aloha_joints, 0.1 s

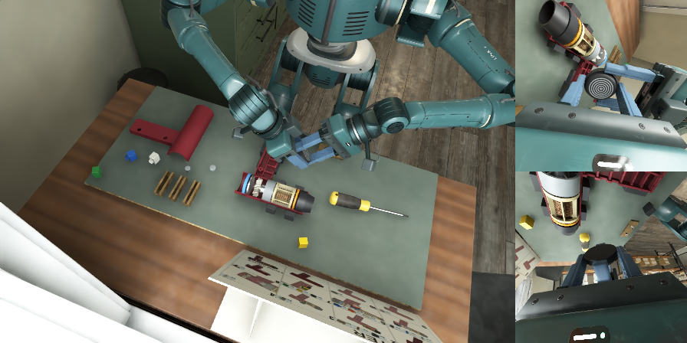R joints 99 18 -101 75 -46 68 111, 480 43 158, -25 53 -81, -90 -44 -1, 55. L joints 78 52 -83 117 -98 37 -90, 476 51 152, 36 -72 -59, 26 -53 81, 56. Torso joints 346. Base. Camera 973 99 839, -51 -16 -85, -36 93 3
[1.368, 0.914, -1.452, 2.036, -1.708, 0.646, -1.568, 0.50, 1.727, 0.306, -1.769, 1.303, -0.806, 1.181, 1.938, 0.50, 0.346, 0.000, 0.000, 0.000]

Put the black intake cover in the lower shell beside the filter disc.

[1.368, 0.914, -1.452, 2.037, -1.708, 0.646, -1.568, 0.65, 1.727, 0.306, -1.769, 1.304, -0.805, 1.182, 1.938, 0.47, 0.346, 0.000, 0.000, 0.001]
